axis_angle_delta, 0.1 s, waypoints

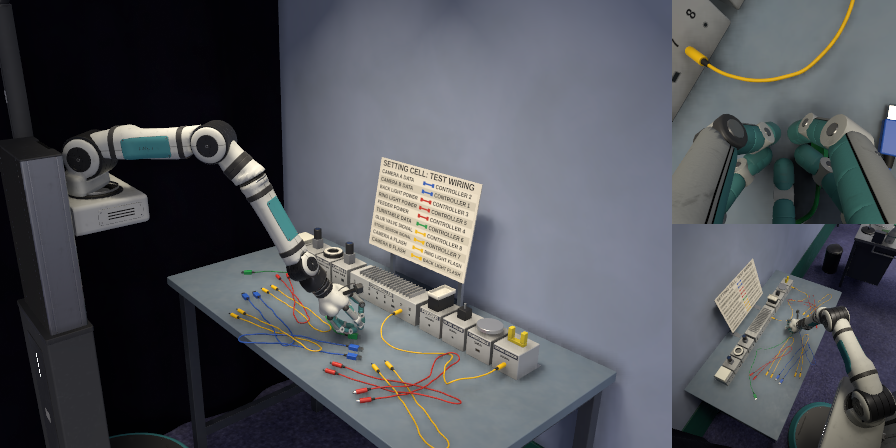R 589 -493 855, 56 -24 -79, -73 31 -61, 20, tips 0 -18 147, 18 -6 146, 11 14 146, -11 15 147, -18 -6 146. Base. Camera -459 -1714 1748, 59 73 -34, 78 -63 0

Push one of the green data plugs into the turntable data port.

position: 1.0 0.6 0.7; rotation: 0.11 -0.19 0.98 0.2; gripper: 2.2; thumb: 0.0 0.0 0.0; index: 0.0 0.0 0.0; middle: 0.0 0.3 0.1; ring: 0.0 0.0 0.0; little: 0.0 0.0 0.0
base: -0.1 0.1 0.0
